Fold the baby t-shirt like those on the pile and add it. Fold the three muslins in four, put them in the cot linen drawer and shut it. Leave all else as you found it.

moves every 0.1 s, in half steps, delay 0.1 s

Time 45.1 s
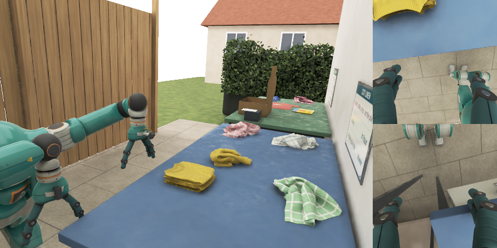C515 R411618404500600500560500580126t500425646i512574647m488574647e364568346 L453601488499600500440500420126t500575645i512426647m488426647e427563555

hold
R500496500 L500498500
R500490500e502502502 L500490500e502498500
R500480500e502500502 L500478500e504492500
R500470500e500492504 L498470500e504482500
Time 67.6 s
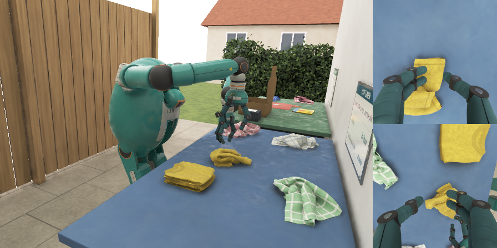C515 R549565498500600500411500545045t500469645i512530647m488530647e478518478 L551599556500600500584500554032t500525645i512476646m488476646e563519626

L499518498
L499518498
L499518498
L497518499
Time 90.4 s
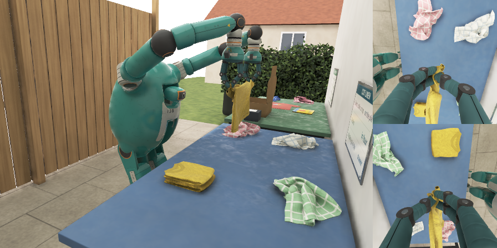C515 R545525512500600500410500545000t500494646i512506647m488506647e478488488 L584525590500600500590500455000t500507646i512496648m488494645e559487657

hold
hold
hold
hold
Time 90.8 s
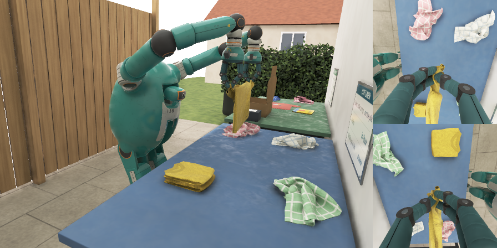C515 R545525512500600500410500545000t500494646i512506647m488506647e478488488 L584526590500600501590500455000t500507646i512496648m488494645e559487657

hold
hold
hold
hold
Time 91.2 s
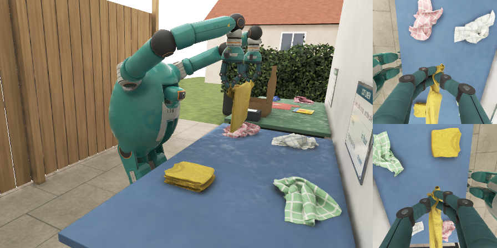C515 R545525512500600500410500545000t500494646i512506647m488506647e478488488 L584526590500600501590500455000t500507646i512496648m488494645e559487657

hold
hold
hold
hold
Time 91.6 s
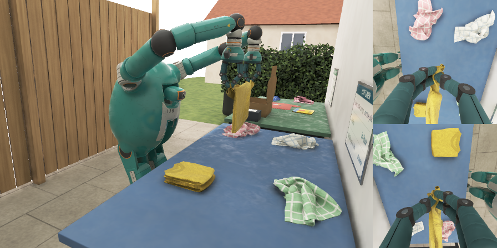C515 R545525512500600500410500545000t500494646i512506647m488506647e478488488 L584526590500600501590500455000t500507646i512496648m488494645e559487657

hold
hold
hold
hold
R482504509 L482506509
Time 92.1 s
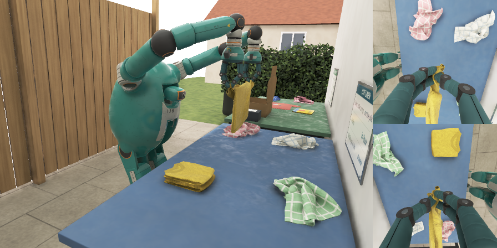C515 R545525512500600500410500545000t500494646i512506647m488506647e478488488 L584526590500600501590500455000t500507646i512496648m488494645e559487657

R462510519 L462514519
R441514530 L443520529
R428518536 L428526534498500501500
R425522538e454498476 L424530536e488498560
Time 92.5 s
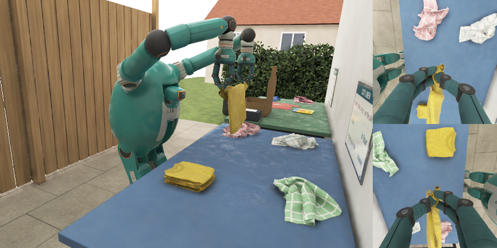C515 R533528518500600500410501545000t500494646i512506647m488506647e471489482 L573530596501600500590500456000t500507646i512496648m488494645e558488667

R429524538e459496480 L428532536
R434522533e465498484 L434532533
R437522531e469498487 L437532530
R445524528 L444532526
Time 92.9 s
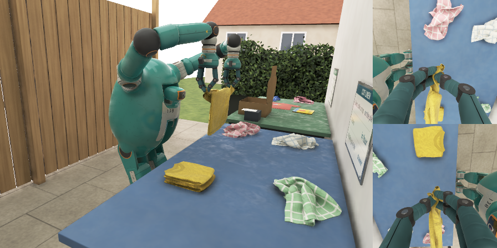C515 R520533525500600500411501545000t500494646i512506647m488506647e464488479 L559536603501600500590500456000t500507646i512496648m488494645e555487675

R452522524 L450530525
R457524522 L457532522
R462524519 L462534519
R466524517 L466534517
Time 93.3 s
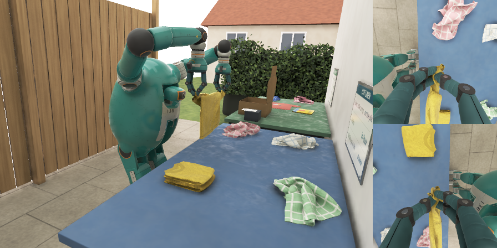C515 R510538531500600500410500545000t500494646i512506647m488506647e459489477 L548543608501600500590500456000t500507646i512496648m488494645e554489681

R468524516 L468534516
R470524515 L470536515
R473526513 L473538513
R477526512 L477536512500502500500
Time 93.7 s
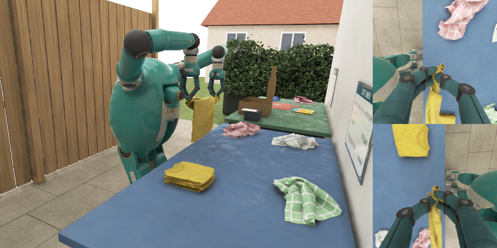C515 R502544535500600500410500544000t500494646i512506647m488506647e456490475 L541552612500600501590500456000t500507646i512496648m488494645e553491685

R480526510 L480536510
R486526507 L486536507
R493528504e499504498 L493536504
R502528499 L501536502
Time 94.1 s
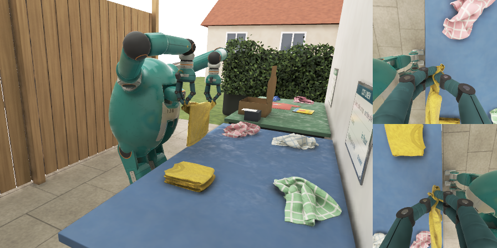C515 R499549536500600500410500544000t500494646i512506647m488506647e456492475 L538559613501600501589500455000t500507646i512496648m488494645e554493685

R509530496 L510536497
R516532492 L516538492e510512493
R521532487 L523536488
R526532485 L529536486500500500500
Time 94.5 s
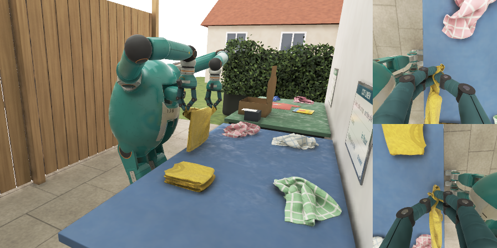C515 R501556535500600500410500544000t500494646i512506647m488506647e457494474 L540567612500600501589500455000t500507646i512496648m488494645e556497684

R530532485 L530536485
R532532484 L531534487
R532534484 L531532487
R530532485 L529530486
